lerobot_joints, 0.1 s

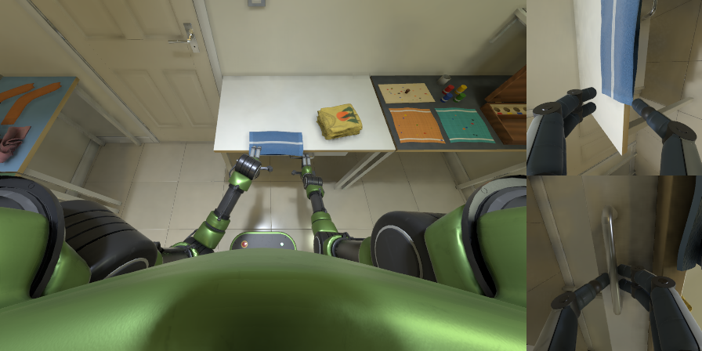R joints 4 -2 68 5 -27 -7, 607 -240 698, 98 0 -19, 19 0 98, 8, tips 0 -13 145, 12 12 147, -12 12 147. L joints -30 -6 114 -7 -91 21, 520 30 871, 84 -12 -53, -53 7 -85, 50, tips 0 34 145, 12 -33 147, -12 -33 147. Torso joints 619. Base. Head 0 66. Camera 92 -1 1602, 41 0 -91, 0 -100 0
{"right_j1.pos": 3.5, "right_j2.pos": -2.0, "right_j3.pos": 67.6, "right_j4.pos": 5.1, "right_j5.pos": -26.7, "right_j6.pos": -7.3, "right_grip.pos": 6, "right_thumb_x.pos": 0.0, "right_thumb_y.pos": -12.8, "right_thumb_z.pos": 145.4, "right_index_x.pos": 11.5, "right_index_y.pos": 12.3, "right_index_z.pos": 146.7, "right_middle_x.pos": -11.5, "right_middle_y.pos": 12.2, "right_middle_z.pos": 146.7, "left_j1.pos": -30.4, "left_j2.pos": -6.3, "left_j3.pos": 113.6, "left_j4.pos": -6.7, "left_j5.pos": -90.5, "left_j6.pos": 21.3, "left_grip.pos": 39, "left_thumb_x.pos": 0.0, "left_thumb_y.pos": 33.9, "left_thumb_z.pos": 145.5, "left_index_x.pos": 11.5, "left_index_y.pos": -32.7, "left_index_z.pos": 147.0, "left_middle_x.pos": -11.5, "left_middle_y.pos": -32.9, "left_middle_z.pos": 146.6, "t1.pos": 619.5, "forward.pos": 0.0, "left.pos": 0.0, "turn_left.pos": 0.0, "pan.pos": -0.1, "tilt.pos": 66.0}

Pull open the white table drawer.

{"right_j1.pos": 3.5, "right_j2.pos": -2.0, "right_j3.pos": 67.7, "right_j4.pos": 5.1, "right_j5.pos": -26.7, "right_j6.pos": -7.3, "right_grip.pos": 0, "right_thumb_x.pos": 0.0, "right_thumb_y.pos": -7.8, "right_thumb_z.pos": 145.4, "right_index_x.pos": 11.5, "right_index_y.pos": 7.3, "right_index_z.pos": 146.7, "right_middle_x.pos": -11.5, "right_middle_y.pos": 7.2, "right_middle_z.pos": 146.7, "left_j1.pos": -30.4, "left_j2.pos": -6.4, "left_j3.pos": 113.6, "left_j4.pos": -6.7, "left_j5.pos": -90.5, "left_j6.pos": 21.3, "left_grip.pos": 39, "left_thumb_x.pos": 0.0, "left_thumb_y.pos": 34.2, "left_thumb_z.pos": 145.5, "left_index_x.pos": 11.5, "left_index_y.pos": -32.4, "left_index_z.pos": 146.9, "left_middle_x.pos": -11.5, "left_middle_y.pos": -32.5, "left_middle_z.pos": 146.6, "t1.pos": 619.5, "forward.pos": 0.0, "left.pos": 0.0, "turn_left.pos": 0.0, "pan.pos": -0.1, "tilt.pos": 66.0}
